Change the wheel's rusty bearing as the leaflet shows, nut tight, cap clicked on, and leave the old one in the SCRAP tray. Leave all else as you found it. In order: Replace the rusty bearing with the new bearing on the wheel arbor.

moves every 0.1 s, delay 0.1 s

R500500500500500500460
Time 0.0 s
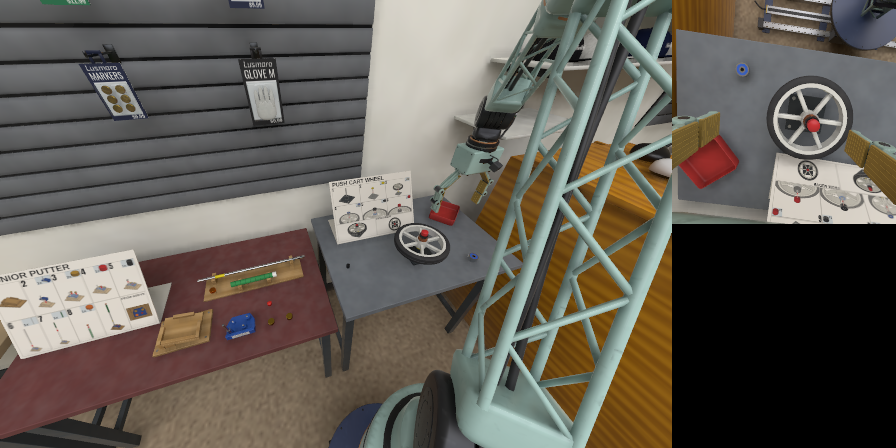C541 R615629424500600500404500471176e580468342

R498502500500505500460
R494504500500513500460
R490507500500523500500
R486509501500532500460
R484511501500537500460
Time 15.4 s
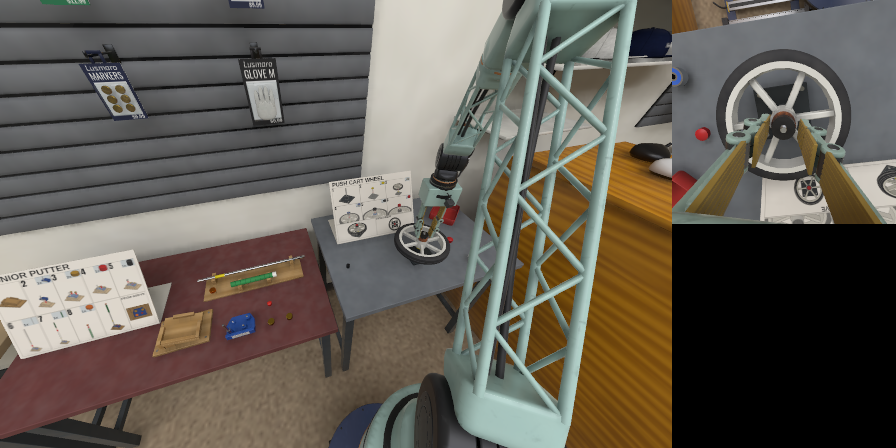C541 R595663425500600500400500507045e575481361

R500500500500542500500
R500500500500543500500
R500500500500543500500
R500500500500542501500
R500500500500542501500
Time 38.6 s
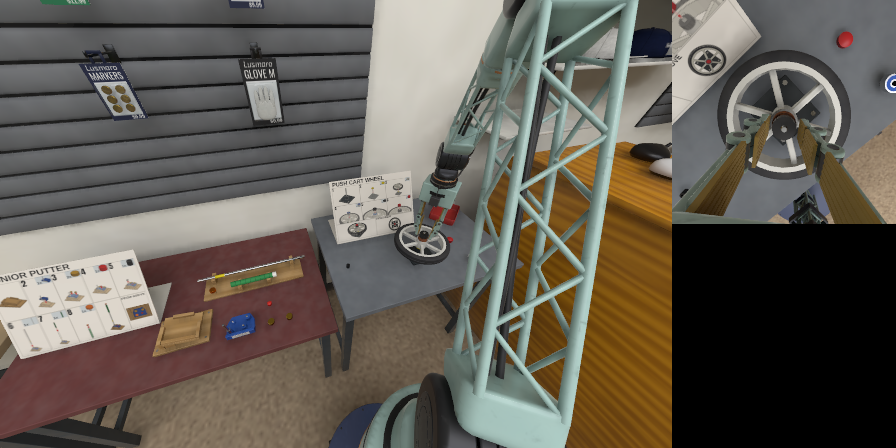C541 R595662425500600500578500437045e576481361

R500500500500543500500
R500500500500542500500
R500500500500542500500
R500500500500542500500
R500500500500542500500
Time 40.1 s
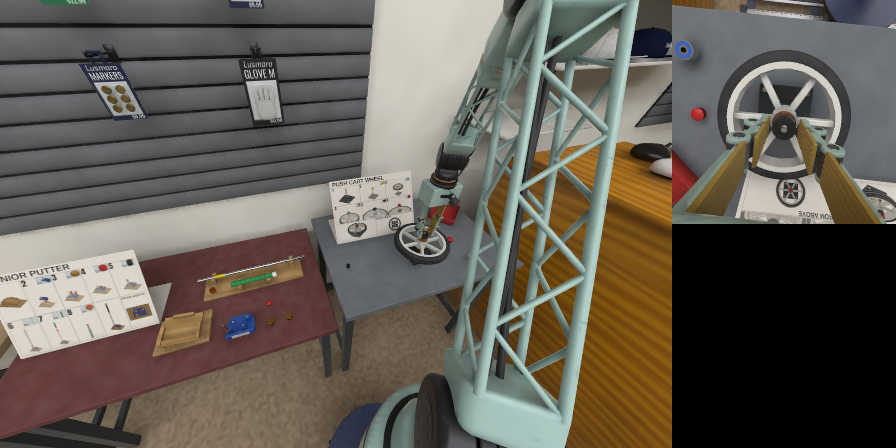C541 R595662425500600500401500483045e575481361

R500500500500542500500
R500500500500542500500
R500500500500542500500
R500500500500543501500
R500500500500543501500
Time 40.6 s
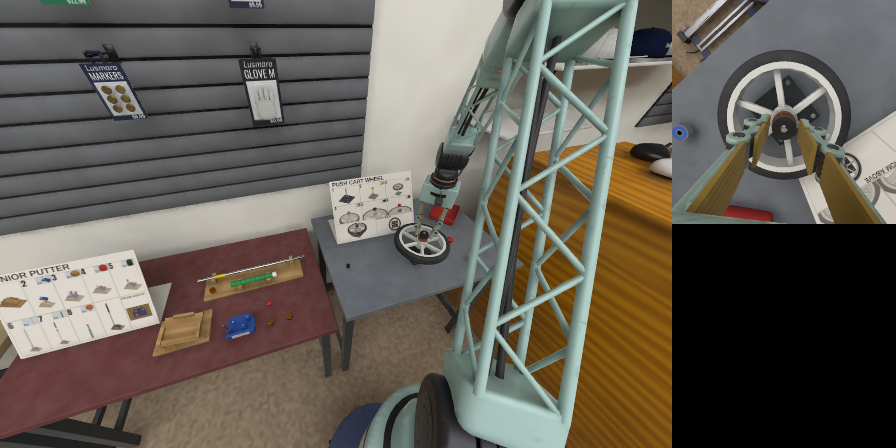C541 R595662425500600500417500556045e575481361

R500500500500542500500
R499500500500542500500
R499500500500542500500
R500500500500542500500
R500500500500542500500
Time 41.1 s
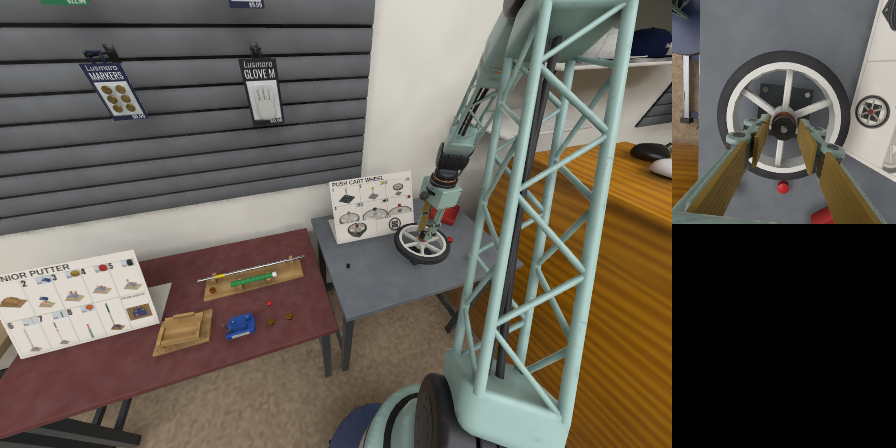C541 R595662425500600500480500598045e575481361

R500500500500542500500
R500500500500542500500
R500500500500542500500
R500500500500537500500
R500500500500522500500
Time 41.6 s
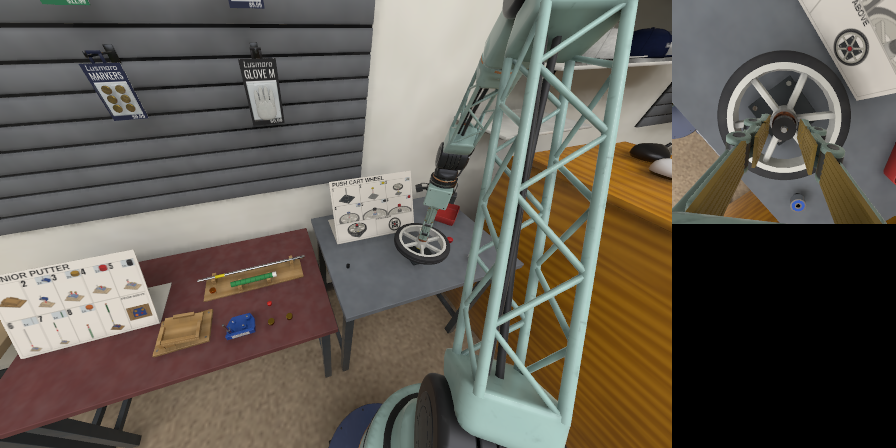C541 R595662425500600500553500585045e575481361

hold
hold
R500500500500499500460
R500500500500500500460
R500500500500500500460
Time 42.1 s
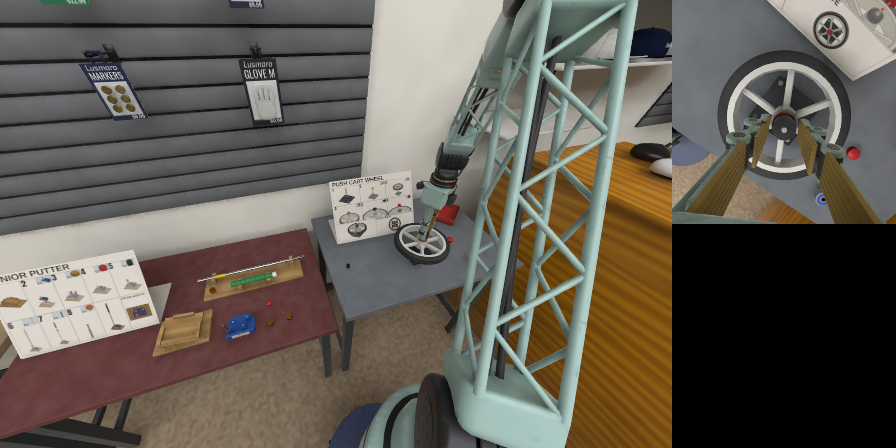C541 R595662425500600500568500573045e575481361

R500500500500500500463
R500500499500499500500
R500500500500488500500
R500500500500471500500
R500500500500460500500
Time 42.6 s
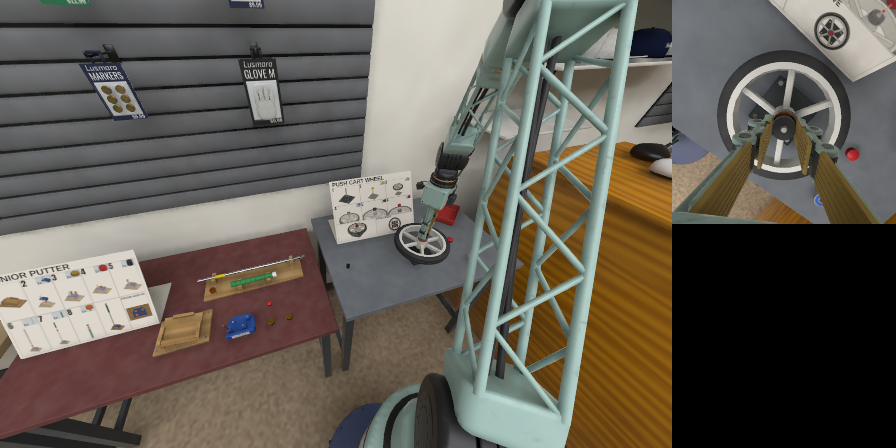C541 R595662425500600500564500577034e575481361

R500500500500457500500
R500500500500457500500
R500500500500457500500
R500500500500458500500
R500500500500458500500
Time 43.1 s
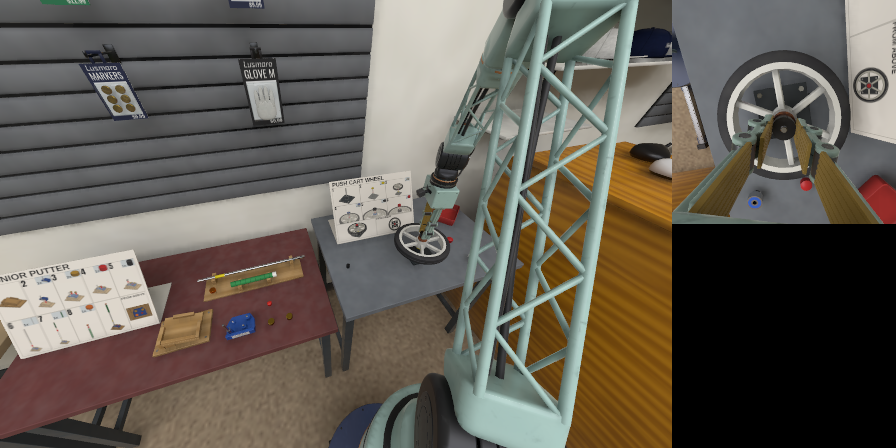C541 R595662425500600500494500600034e575481361

R500500500500457500500
R500500500500457500500
R500500500500457500500
R500500500500458500500
R500500500500457500500
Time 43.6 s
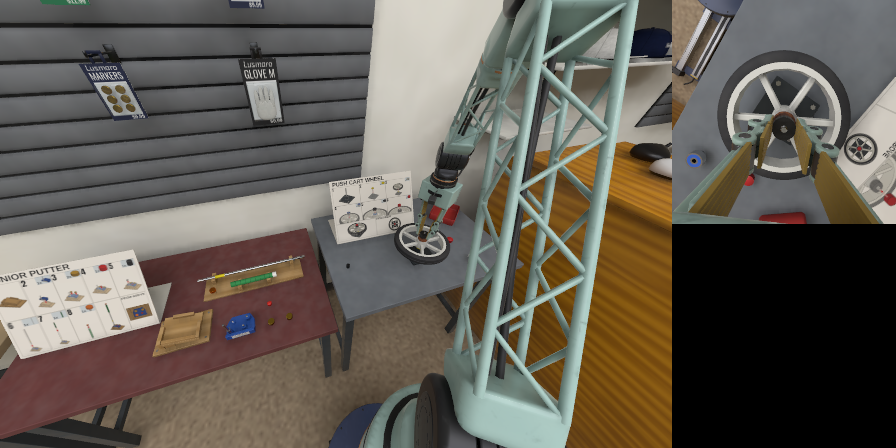C541 R595662425500600500426500568034e575481361

R500500500500457500500
R500500500500457500500
R500500500500458500500
R500500500500458500500
R500500500500457500500
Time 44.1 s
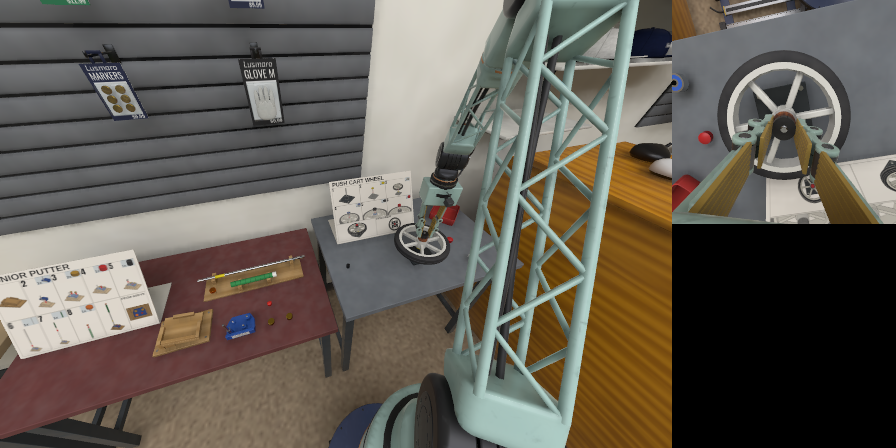C541 R595662425500600500400500497034e575481361

R500500500500457500500
R500500500500457500500
R499500500500457500500
R499500500500458500500
R499500500500458500500
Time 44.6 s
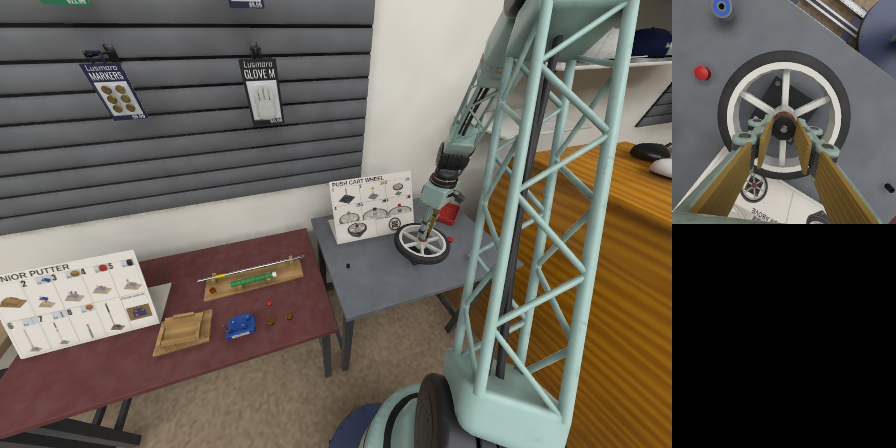C541 R595662425500600500431500428034e575481361

R499500500500457500500
R499500500500457500500
R499500500500457500500
R499500500500457500500
R499500500500458500500
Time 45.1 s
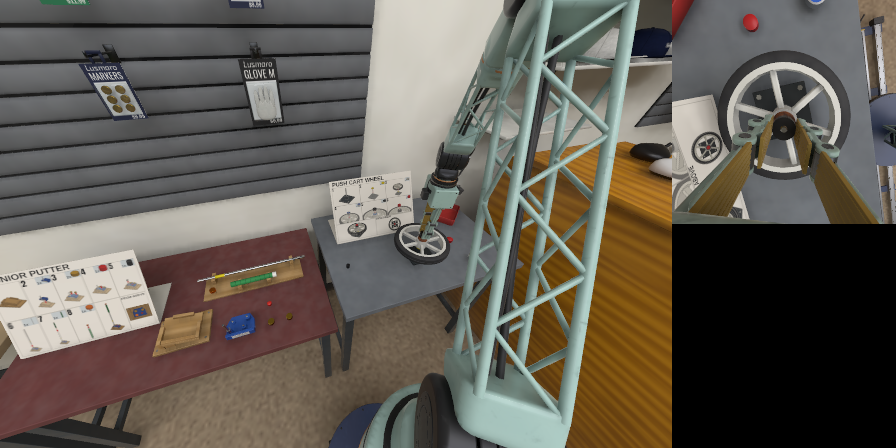C541 R595662425500600500500500400034e575481361

R499500500500458500500
R499500500500457500500
R499500500500457500500
R499499500500462500500
R499498500500471500500
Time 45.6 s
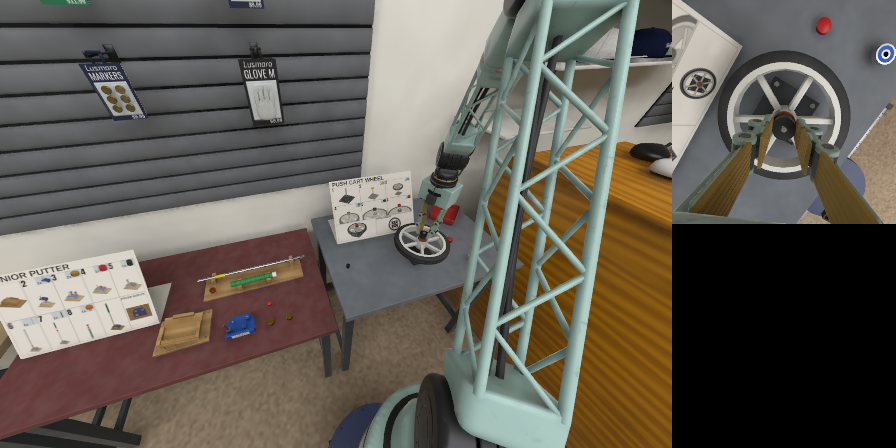C541 R595662425500600500570500428034e575481361

R500497500500482500500
hold
hold
hold
R500494500
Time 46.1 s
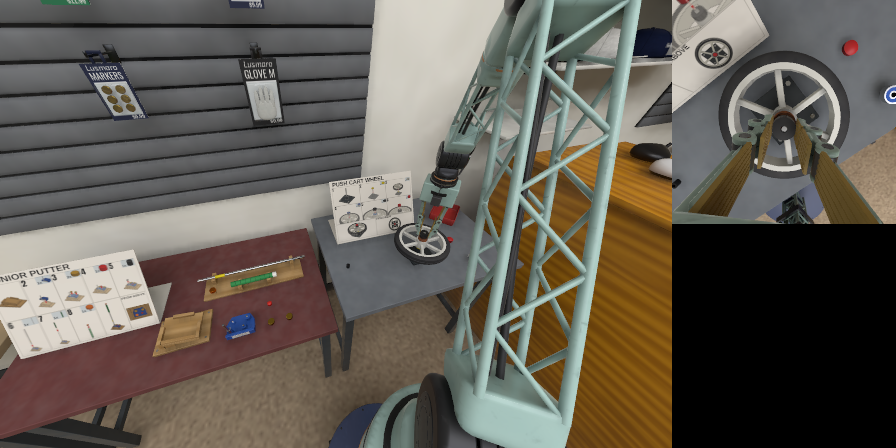C541 R595661425500600500587500451034e575480360

R500487500
R499473499
R495466499
R476474497499501500500
R455490496499502500500
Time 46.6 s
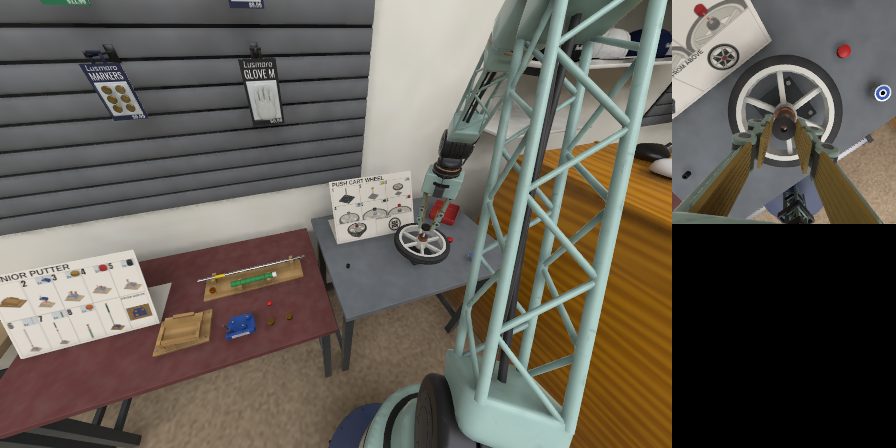C541 R594650425500600501587500451034e573475354

R441507496499502500500
R438513495499503500500
R438518494
R439520495500503502500
R444527495
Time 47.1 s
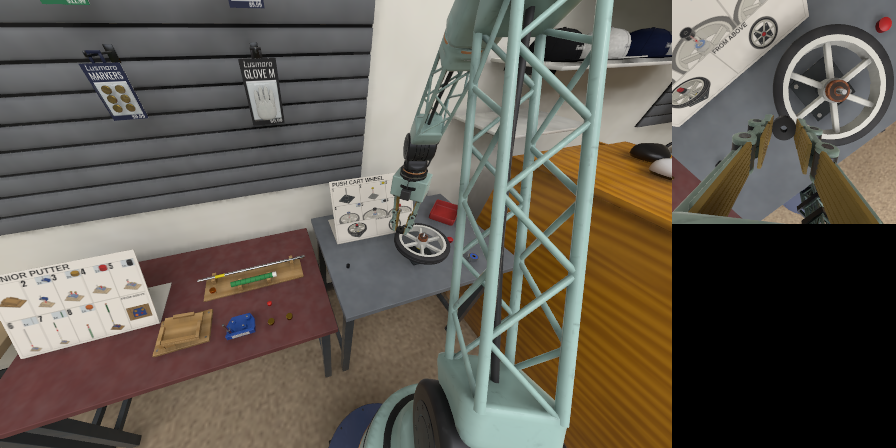C541 R564655423502600500585498447034e556473355

R451537496500502503500
R467551496
R483558498500501502500
R495559500
R500552500
